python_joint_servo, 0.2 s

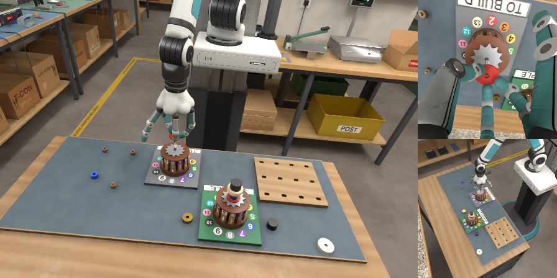R joints 17 25 124 0 30 -62, 467 -122 168, 0 0 -100, 70 72 0, 22, tips 0 -19 146, 90 -29 145, 11 16 147, -11 16 147, -90 -30 145. Torso joints 819. Base. Camera 1102 -19 639, -80 0 -60, -6 99 8
arm.servo_j([0.293, 0.441, 2.170, -0.002, 0.531, -1.088])
arm.gripper.move(0.022)
arm.move_thumb(0.000, -0.019, 0.146)
arm.move_index(0.090, -0.029, 0.145)
arm.move_middle(0.011, 0.016, 0.147)
arm.move_ring(-0.011, 0.016, 0.147)
arm.move_little(-0.090, -0.030, 0.145)
torso.move(0.819)
base.move(0.000, 0.000, 0.000)

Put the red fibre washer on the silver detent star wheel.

arm.servo_j([0.292, 0.450, 2.170, -0.002, 0.522, -1.088])
arm.gripper.move(0.007)
arm.move_thumb(0.000, -0.002, 0.137)
arm.move_index(0.091, -0.030, 0.145)
arm.move_middle(0.002, 0.003, 0.139)
arm.move_ring(-0.002, 0.003, 0.138)
arm.move_little(-0.091, -0.029, 0.144)
